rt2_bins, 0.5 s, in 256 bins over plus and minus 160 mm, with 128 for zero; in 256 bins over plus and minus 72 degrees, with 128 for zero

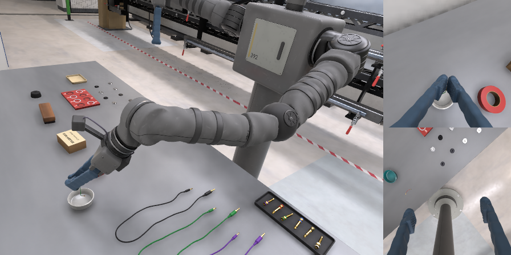R 386 -325 284, 0 0 -100, -47 -88 0, 124. L 825 92 64, 51 -39 -77, -61 -79 0, 0. Camera 916 579 524, -56 -64 -52, -80 59 14

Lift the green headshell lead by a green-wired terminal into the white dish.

0 128 128 128 128 128 128 0 127 128 112 128 128 128 255
